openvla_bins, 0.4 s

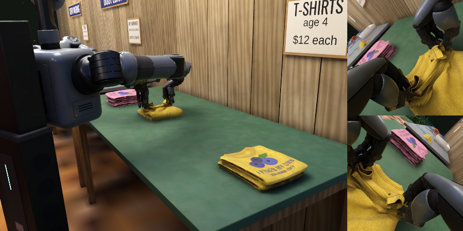R -22 -73 1596, 4 96 28, -59 -20 78, 1, tips 18 41 121, 24 58 124, 6 59 124, -13 54 121. L -148 -53 1537, 4 95 30, 11 30 -95, 0, tips 16 -42 121, 24 -56 124, 6 -55 123, -13 -53 121. Base. Camera 441, -4 -96 -29

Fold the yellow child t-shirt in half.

127 128 130 128 128 128 36 126 104 138 129 143 133 128 137 131 127 135 128 128 128 130 128 128 128 33 126 152 137 129 112 134 128 119 131 127 120 128 128 128 128
